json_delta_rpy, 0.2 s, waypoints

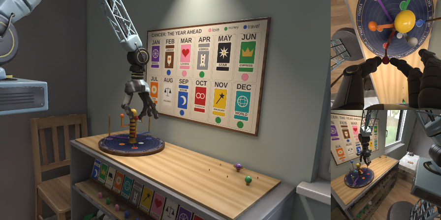R 678 14 1074, 0 0 -100, 95 -32 0, 21, tips 0 -23 175, 30 95 176, 0 21 178, -30 95 176. Camera -181 -782 1301, 80 58 -16, 59 -80 5

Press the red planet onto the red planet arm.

{"arm": {"position": {"x": 0.1, "y": -5.0, "z": 19.6}, "rotation": {"roll": -0.2, "pitch": 0.1, "yaw": 0.3}, "grip": 0.21, "thumb": {"thumb_x": 0.0, "thumb_y": -6.6, "thumb_z": 0.5}, "index": {"index_x": 0.0, "index_y": 13.0, "index_z": -7.0}, "middle": {"middle_x": 0.0, "middle_y": 6.6, "middle_z": 0.0}, "ring": {"ring_x": 0.0, "ring_y": 13.5, "ring_z": -7.0}}}
